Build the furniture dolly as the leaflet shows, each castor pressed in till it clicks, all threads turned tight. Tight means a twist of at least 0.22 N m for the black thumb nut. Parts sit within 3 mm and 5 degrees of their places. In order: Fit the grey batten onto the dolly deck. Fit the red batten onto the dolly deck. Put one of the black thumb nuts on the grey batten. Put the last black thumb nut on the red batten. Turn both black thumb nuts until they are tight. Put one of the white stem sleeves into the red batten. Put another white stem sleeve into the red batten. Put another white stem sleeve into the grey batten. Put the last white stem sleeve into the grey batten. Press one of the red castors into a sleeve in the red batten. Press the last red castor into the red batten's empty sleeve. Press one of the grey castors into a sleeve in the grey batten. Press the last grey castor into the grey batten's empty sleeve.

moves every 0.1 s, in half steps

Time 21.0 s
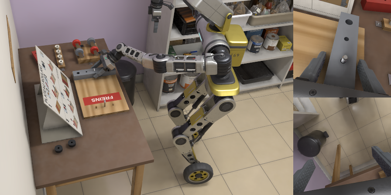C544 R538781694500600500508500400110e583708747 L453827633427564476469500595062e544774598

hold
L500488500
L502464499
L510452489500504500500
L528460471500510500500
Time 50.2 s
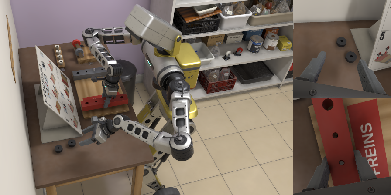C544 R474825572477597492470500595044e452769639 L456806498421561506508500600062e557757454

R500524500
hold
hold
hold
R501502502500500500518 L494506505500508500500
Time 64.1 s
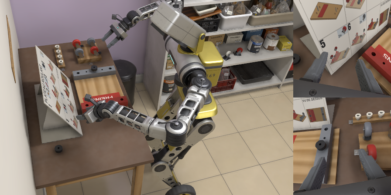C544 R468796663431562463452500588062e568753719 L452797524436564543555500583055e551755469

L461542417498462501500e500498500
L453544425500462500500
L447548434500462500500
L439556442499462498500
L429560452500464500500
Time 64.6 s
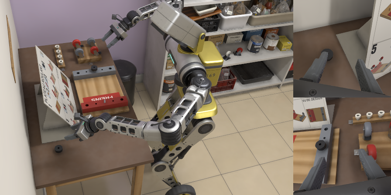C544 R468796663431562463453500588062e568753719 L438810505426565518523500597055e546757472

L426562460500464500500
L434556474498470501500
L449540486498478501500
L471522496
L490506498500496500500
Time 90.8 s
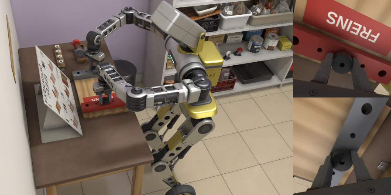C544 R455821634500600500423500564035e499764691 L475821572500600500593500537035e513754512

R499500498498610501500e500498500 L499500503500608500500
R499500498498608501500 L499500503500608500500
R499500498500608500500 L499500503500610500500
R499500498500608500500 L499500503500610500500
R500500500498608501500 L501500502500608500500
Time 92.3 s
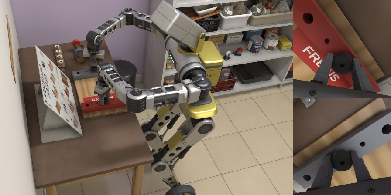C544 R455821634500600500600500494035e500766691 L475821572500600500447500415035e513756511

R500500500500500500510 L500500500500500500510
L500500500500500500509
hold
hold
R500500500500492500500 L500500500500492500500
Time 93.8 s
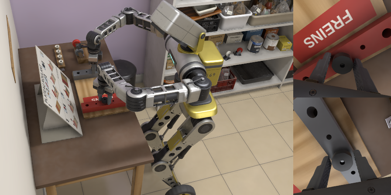C544 R455821634500600500490500600045e500764691 L475821572500600500592500462044e513754512

R500500500500392500500 L500500500500392500500
R498500501500392500500 L500500500500392500500
R498500501500390500500 L500500500500392500500
R500500500500390500500e497490499 L500500500500392500500
R500500500500392500500 L500500500500392500500e499490503
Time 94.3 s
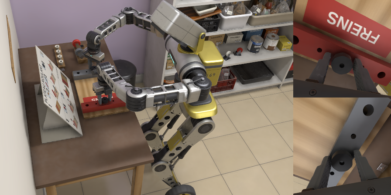C544 R455821634500600500410500544045e499764691 L475821572500600500582500557044e513754512

R500498500500392500500 L500500500500392500500
R500500500500392500500 L500498500500392500500
R500502500500392500500 L500500500500392500500
R500500500500392500500 L500500500498390501500
R502500499500392500500 L500500500498390501500
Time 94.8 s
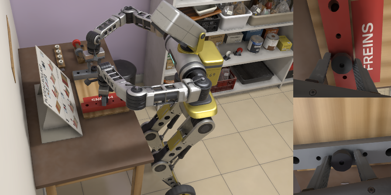C544 R455821634500600500410500457045e499763691 L475821572500600500506500600044e513753512

R502500499500392500500 L500500500500392500500
R500500500500392500500 L500500500500392500500
R500500500500392500500 L500500500500392500500
R500500500500390500500 L500500500500392500500
R500500500500390500500 L500500500500392500500e501488502
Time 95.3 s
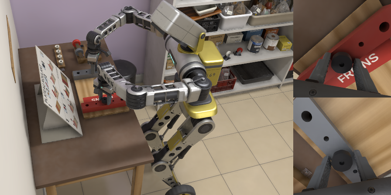C544 R455821634500600500498500400045e499763691 L475821572500600500413500549044e513752512

R500500500500400500500e501494502 L500500500500398500500
R500500500500438500500 L501500502500436500500
R498498501500476500500 L500500500
L500502500500496500500
R500500500500500500460 L500500500500500500460
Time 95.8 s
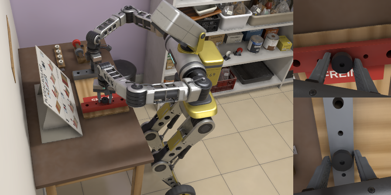C544 R455821634500600500545500411045e499762691 L475821572500600500400500503044e513750513

R500500500501500502460 L500500500500500500460
R500500500501500502461 L500500500500500500490
L500500500500500500490
R500500500500508500500 L500500500500508500490
R500500500500546500500 L500500500500546500500
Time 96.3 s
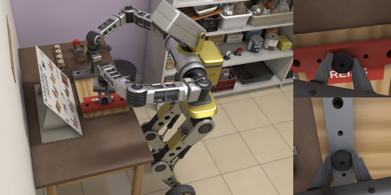C544 R455821634500600500544500410035e499762691 L475821572500600500400500505035e513750513

R500500500500586500500 L500500500500586500500
R500500500500604500500 L500500500500604500500
R500500500500608500500 L500500500500608500500
R500500500500608500500 L500500500500608500500
R500500500500608500500e496496497 L500500500500608500500
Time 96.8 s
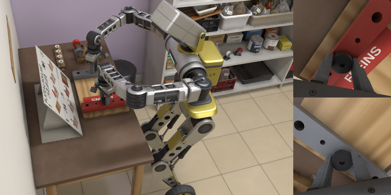C544 R455821634500600500465500406035e499763691 L475821572500600500434500575035e513752512

R500500500500608500500 L498500501500608500500
R500500500500610500500 L498500501500610500500
R500500500500610500500 L498500501500610500500
R499500498500608500500 L498500501500608500500
R499500498500608500500 L498500501500608500500
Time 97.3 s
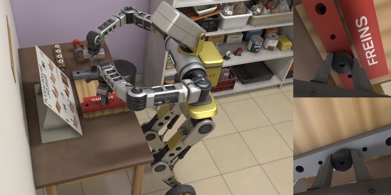C544 R455821634500600500401500489035e499763691 L475821572500600500538500593035e513754512

R499500498500608500500 L498500501500608500500
R500500500500608500500 L499500503500608500500e499496503
R500500500500610500500 L499500503500610500500
R499500498498610501500 L499500503500610500500
R499500498498608501500 L499500503500608500500
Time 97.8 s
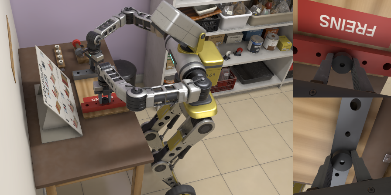C544 R455821634500600500438500578035e499764691 L475821572500600500598500517035e513754512

R499500498498608501500 L499500503500608500500
R499500498498608501500e501498502 L499500503500610500500
R499500498498608501500 L501500502500610500500
R500500500498610501500 L501500502500608500500
R500500500498610501500 L501500502500608500500
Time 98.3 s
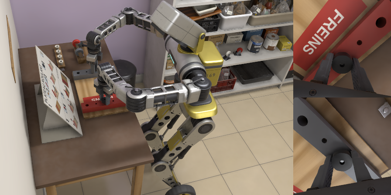C544 R455821634500600500533500594035e499765691 L475821572500600500567500426035e513755511

R500500500498608501500 L501500502500608500500
R500500500498608501500 L501500502500610500500
R500500500500608500500 L501500502500610500500
R500500500500610500500e501496502 L501500502500608500500
R500500500500602500500 L501500502500600500500
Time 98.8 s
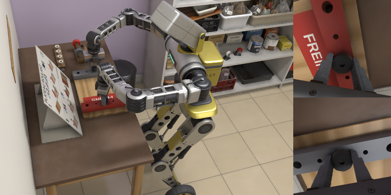C544 R455821634500600500595500533035e499766691 L475821572500600500483500401035e513756512

R500500500500564500500 L501500502500564500500
L501500502500524500500
R500500500500504500500
hold
L500500500500500500500
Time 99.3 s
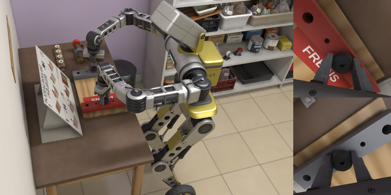C544 R455821634500600500600500494035e500765691 L475821572500600500447500415035e513756512

hold
hold
R500500500500500500510 L500500500500498500510
L501500502500498500509
L500500500500500500500
hold
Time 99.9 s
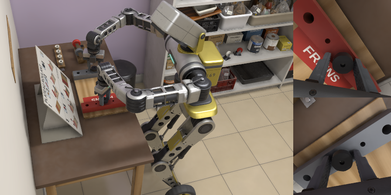C544 R455821634500600500600500494045e500765691 L475821572500600500447500415044e513756512

R500500500500492500500 L499500498500492500500
R500500500500454500500 L500500500500454500500
R500500500500416500500 L500500500500416500500e499492503
R500500500500396500500 L500500500500396500500
R500500500500392500500 L500498500500392500500
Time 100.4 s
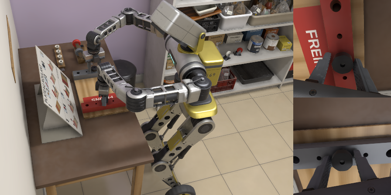C544 R455821634500600500589500545045e499765691 L475821572500600500497500400044e513755512

R500500500498392501500 L502500499500392500500
R500500500498392501500 L500500500500392500500
R500500500501392502500 L500500500500392500500
R500500500501392502500 L500500500500390500500
R500500500500390500500 L500500500500390500500
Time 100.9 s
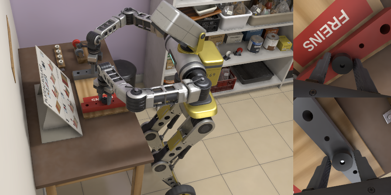C544 R455821634500600500500500600045e500765691 L475821572500600500588500453044e513755512

R500500500500390500500 L500500500500392500500
R500500500500392500500e498490501 L500500500500392500500e498490501
R500500500500392500500 L500500500500392500500
R498498501500392500500 L500498500500392500500
R500500500500392500500 L500500500500392500500
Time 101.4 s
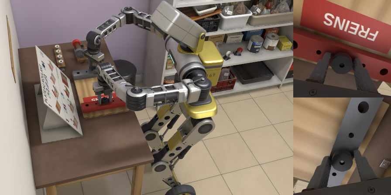C544 R455821634500600500415500553045e499764691 L475821572500600500587500549044e513754512

R500500500500392500500 L500500500500392500500
R500500500500392500500 L500500500500392500500
R500500500500392500500 L500500500500392500500
R500500500500392500500 L500500500500390500500
R500500500500390500500 L500500500500390500500
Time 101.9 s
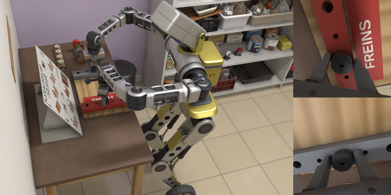C544 R455821634500600500410500457045e499764691 L475821572500600500505500600044e513753512

R500500500500390500500e501494502 L500500500500392500500
R500500500500392500500 L500500500500392500500
R500500500500392500500 L500500500500392500500
R500500500500392500500 L500500500500392500500
R500500500500392500500 L500500500499392498500e501488502
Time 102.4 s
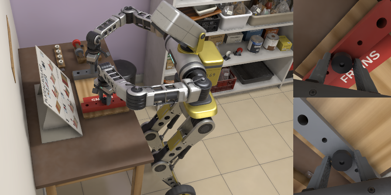C544 R455821634500600500478500402045e499763691 L475821572500600500425500566044e513752512

R500500500500392500500 L500500500499392498500
R500500500500398500500e501494502 L500500500500398500500
R500500500500436500500 L500500500500436500500
L500500500500476500500
R500500500500496500500
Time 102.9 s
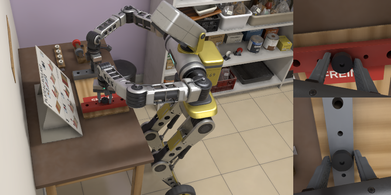C544 R455821634500600500545500411045e499762691 L475821572500600500400500502044e513750513

R500500500500500500460 L500500500500502500460
R500500500500500500460 L500500500500502500460
R500500500500500500460 L500500500500500500460
R500500500500500500490 L500500500500500500490
R500500500500508500490 L500500500500506500490
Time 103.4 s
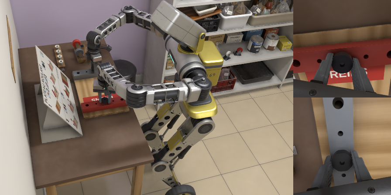C544 R455821634500600500545500411035e499762691 L475821572500600500400500503035e513750513

R500500500500546500490 L500500500500540500490
R500500500500586500500 L500500500500578500500
R500500500500604500500 L500500500500596500500
R500500500500606500500 L500500500500598500500
R500500500500608500500e500498500 L500500500500598500500
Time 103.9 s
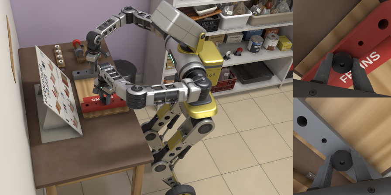C544 R455821634500600500466500406035e499763691 L475821572500600500429500570035e513752512

R500500500500608500500 L500500500500598500500
R500500500500608500500 L498500501500598500500
R500500500500608500500 L498500501500600500500
R500500500500608500500 L498500501500600500500
R500500500500608500500 L498500501500598500500
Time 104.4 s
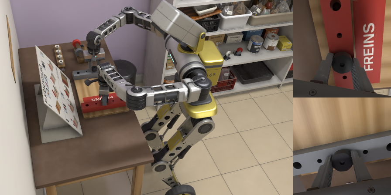C544 R455822634500600500402500478035e499764691 L475821572500600500512500599035e513753512

R500500500500608500500e501498502 L498500501500598500500
R500500500500608500500 L498500501500598500500
R500500500500608500500 L499500503500598500500
R500500500500608500500 L499500503500600500500
R500500500500608500500 L499500503500600500500
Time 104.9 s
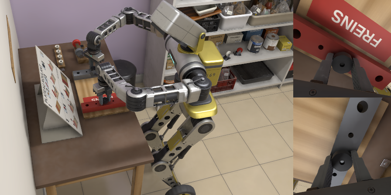C544 R455822634500600500422500563035e499764691 L475821572500600500581500559035e513754512

R500500500500608500500e501498502 L499500503500598500500
R500500500498608501500 L499500503500598500500
R500500500498608501500 L499500503500600500500
R500500500500608500500 L499500503500600500500
R500500500500610500500 L501500502500598500500
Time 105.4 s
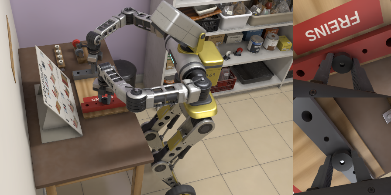C544 R455822634500600500521500598035e499765691 L475822572500600500593500463035e513755511

R500500500500610500500 L501500502500598500500
R500500500500608500500 L501500502500600500500
R500500500500608500500e501498502 L501500502500600500500
R500500500500608500500 L501500502500598500500
R500500500500608500500 L501500502500598500500e498494505
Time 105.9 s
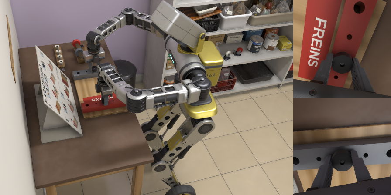C544 R455822634500600500594500535035e499765691 L475822572500600500528500404035e513756511

R500500500500600500500 L501500502500592500500
R500500500500564500500 L501500502500560500500
R500500500500526500500
L501500502500508500500
hold
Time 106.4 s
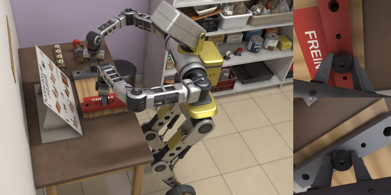C544 R455822634500600500600500498034e500766691 L475822572500600500494500400035e513755511

R500500500500504500516 L501500502500504500515
hold
hold
hold
R500498500500498500500 L499498498500498500500
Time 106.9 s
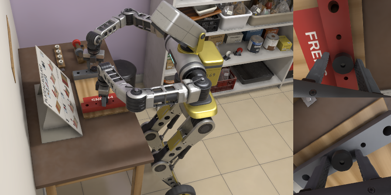C544 R455822634500600500600500497050e500766691 L475822572500600500492500400050e513755512

R500488500500484500500 L499490498500484500500
R500476500500468500500 L499480498500470500500
R500468500500462500500 L500474500500462500500
R500468500500458500500 L500474500500456500500
R500478500500436500500 L500482500500436500500
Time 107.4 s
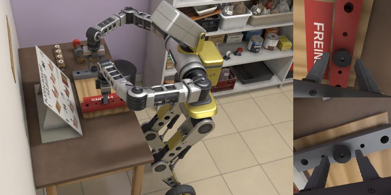C544 R455816634500600500597500524050e499764691 L475817572500600500520500402050e513753511

R500490500500414500500 L500492500500414500500
R500496500500402500500 L500496500500404500500
R500496500500400500500 L500496500500400500500
R500496500500400500500e502492504 L500496500500400500500
R500496500500400500500 L500496500500400500500
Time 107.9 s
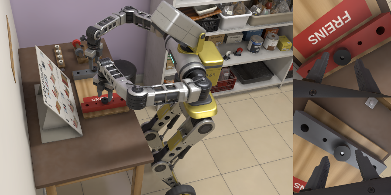C544 R455814634500600500536500593050e499763691 L475815572500600500592500460050e513751511

R500496500500400500500 L500496500500400500500
R496496502499406503500 L500496500500400500500e501484502
R477500508499440507500 L500496500500400500500
R453502518498478514497 L500496500500398500500
R428506525496496524500 L500496500500398500500
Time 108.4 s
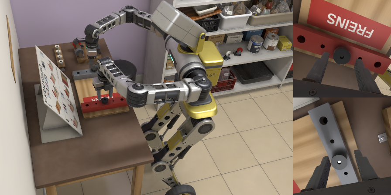C544 R448813636493600498482500598047e500762692 L475814572500600500587500550050e513748512

R412508533494500529500 L500496500500400500500
R404508536493500532500 L500496500500400500500
R403508537493500532496 L501496497501406502500
R403506537494498534500 L509494476503440507500
R403506537496498533500 L516492450505476515500
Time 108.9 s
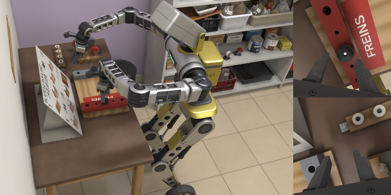C544 R425815645467594493480501598043e501764693 L476813570498600501532500595050e514746509

R404504535496500533500 L522488425506492526500
R407504533493500532497e494506492 L526486410506496531500
R425502529495500527500 L530484404508496531500
R443500520496500520500 L532482403508494531500
R469502510497500512500 L533482402508494531500e612504405
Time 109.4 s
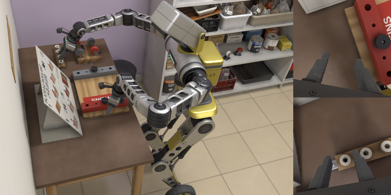C544 R404816653446583489480500598040e499766690 L483809547470595506526501597050e534744481

L533482402506494532500
L534482404506494532500
L532482403506494532500
L531482401508494531500
R500500500 L532480400508494531500
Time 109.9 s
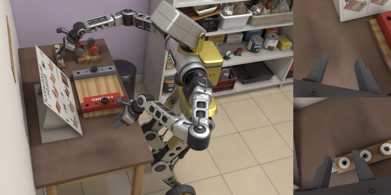C544 R403816653443582488480500598040e499767690 L491803521443581511520501598050e573751463

L532480400506494532500
L532480405506494532500
L528484418506494526500
L522488439505496520500e584522529
L511494466503498512500e546518518
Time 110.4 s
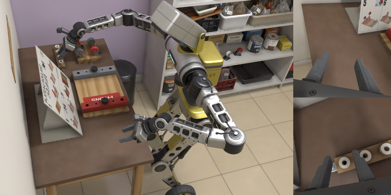C544 R403816654443582488480500598040e499767690 L499799497422562512516500599050e609760467

hold
L499500498
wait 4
R499500498
hold
hold
hold
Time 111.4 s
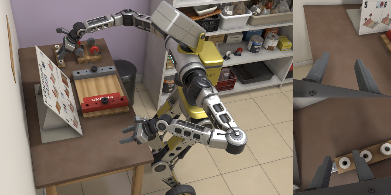C544 R403816653443582488480500598040e499767690 L499798497422561512515500599050e611761468

R499516498
R499532498
R501536497
R502530499
R500522500
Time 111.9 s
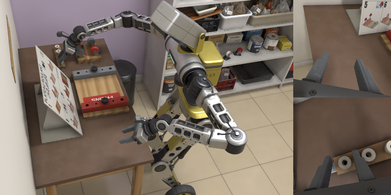C544 R403823653443582488480500598040e499769689 L499798497422561512515500599050e611761468

R501516502
R500508500
hold
hold
R500500500500500500460
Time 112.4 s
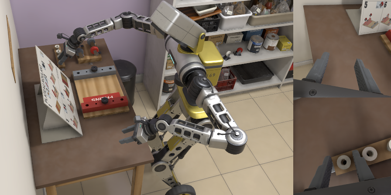C544 R403825653443582488480500598040e499770689 L499798497422561512515500599050e611761468

hold
hold
hold
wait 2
R503474496
R507452486500498500500
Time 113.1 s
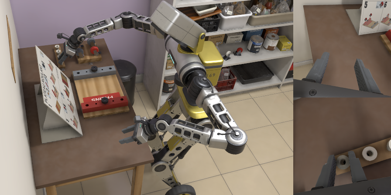C544 R403823653443582488480500598025e499770689 L499799497422561512515500599050e611761468

R525452455500494500500
R543470422499488498500
R550482405499486498500
R551490403500486500500
R552494404500486500500
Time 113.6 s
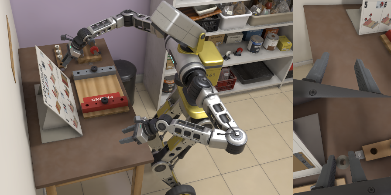C544 R412815636445582484472500596025e499767689 L499798497422561512515500599050e611761468

R552494404500486500500
R552494404500486500500e481496474
R554494404499486498500
R552492404499486498500
R552492404500486500500
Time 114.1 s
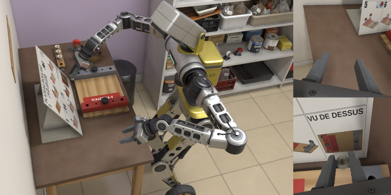C544 R428813607448582476458500591025e494768682 L499798497422561512515500599050e611761468

R552492404500486500500
R554492404500484500500
R552492404500484500500
R552494404500486500500e476498436
R552494404500486500500e478494435
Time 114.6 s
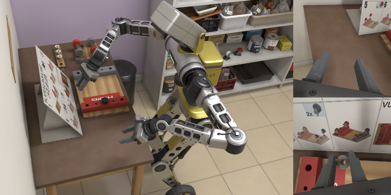C544 R442811581451582469446500584025e488769668 L499798497422561512515500599050e611761468

R551492407500486500500
R543494422499490498500
R531496443499492498500
R517496470
R506498490
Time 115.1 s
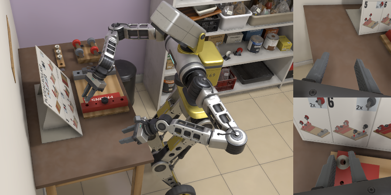C544 R452810563455582465439500579025e485768654 L499798497422561512515500599050e611761468

hold
hold
hold
R498508501
R498516501
R500520500
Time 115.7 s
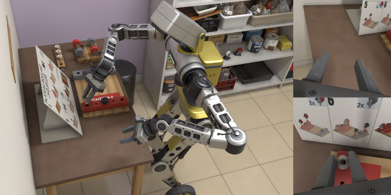C544 R451811563455582465439500579025e485769654 L499798497422561512515500599050e611761468

R500520500
R500518500
R500518500501500502500
R500522500
R500532500
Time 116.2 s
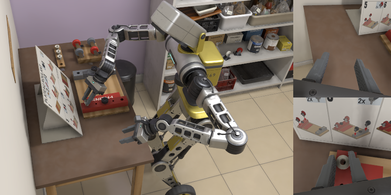C544 R451815563453581464439499579025e485771654 L500798497422561512515500599050e611761468

R501540502
R504544505
R499524503
R500504500
hold
hold
